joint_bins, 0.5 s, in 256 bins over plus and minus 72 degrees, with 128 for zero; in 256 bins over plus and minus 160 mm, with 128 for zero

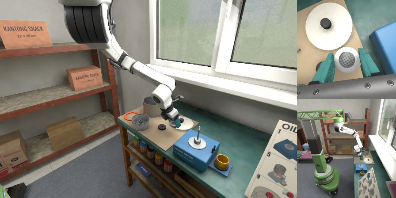R joints -48 69 125 118 -25 -65 102, 685 -99 86, 44 -12 -89, -28 -96 0, 53. Torso joints 525. Base. Camera 91 -445 562, 66 61 -43, 67 -74 -2

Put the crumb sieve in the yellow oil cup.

129 130 126 131 125 126 128 132 128 128 128 128
